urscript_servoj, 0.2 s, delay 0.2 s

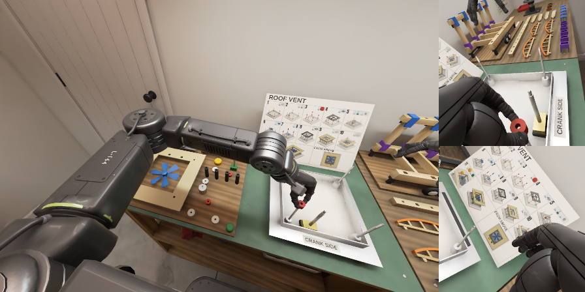R joints 130 79 -123 90 108 -61 -19, 518 -436 226, 0 0 -100, 90 44 0, 81, tips 13 -10 103, 18 89 104, 3 90 105, -11 90 102, -24 88 86. L joints 89 17 -89 113 73 -52 56, 372 -144 159, -28 -21 -94, -61 80 0, 6, tips 13 -26 104, 13 -52 105, 5 -38 53, -9 -35 48, -18 -34 44. Torso joints 725. Base. Camera 134 19 541, 71 19 -68, 26 -97 0
servoj([2.2721, 1.3771, -2.1438, 1.5703, 1.8918, -1.0680, -0.3275]) # right
rq_move(0) # right
set_thumb([0.013, -0.010, 0.103]) # right
set_index([0.018, 0.089, 0.104]) # right
set_middle([0.003, 0.090, 0.105]) # right
set_ring([-0.011, 0.090, 0.102]) # right
set_little([-0.024, 0.088, 0.086]) # right
servoj([1.5493, 0.2953, -1.5613, 1.9749, 1.2793, -0.9000, 0.9749]) # left
rq_move(235) # left
set_thumb([0.013, -0.026, 0.104]) # left
set_index([0.013, -0.052, 0.105]) # left
set_middle([0.005, -0.038, 0.053]) # left
set_ring([-0.009, -0.035, 0.048]) # left
set_little([-0.018, -0.034, 0.044]) # left
set_torso([0.725])
set_base([0.000, 0.000, 0.0000])

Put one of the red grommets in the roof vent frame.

servoj([1.4901, 0.2937, -1.6040, 1.9673, 1.1990, -0.8673, 0.9823]) # left
rq_move(255) # left
set_thumb([0.014, -0.037, 0.101]) # left
set_index([0.015, -0.041, 0.101]) # left
set_ring([-0.008, -0.034, 0.048]) # left
